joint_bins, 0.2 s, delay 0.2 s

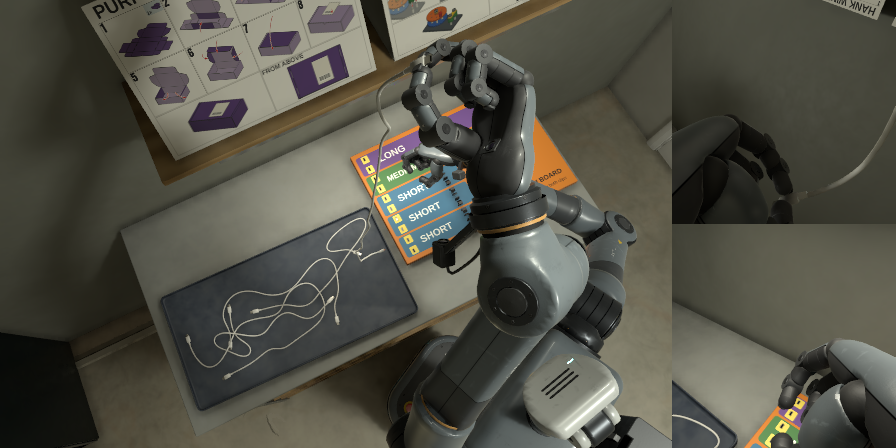R joints -4 55 10 125 63 -67 44, 533 -328 238, 9 49 -87, 98 -18 0, 10, tips 17 28 108, 26 64 109, 6 44 75, -13 40 67. L joints 150 29 -56 45 63 -47 -63, 451 -90 1111, 88 8 47, -9 100 1, 0, tips 17 -35 107, 25 -55 109, 6 -45 64, -14 -43 56. Torso joints 716. Base. Camera 327 151 1508, 22 -19 -96, -78 -62 -5

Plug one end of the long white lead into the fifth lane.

128 128 128 128 128 128 128 27 128 128 128 128 128 128 128 128 128 128 128 128 123 138 130 138 125 126 126 1 128 128 128 128 128 128 128 128 128 128 128 128 128 128 128 128
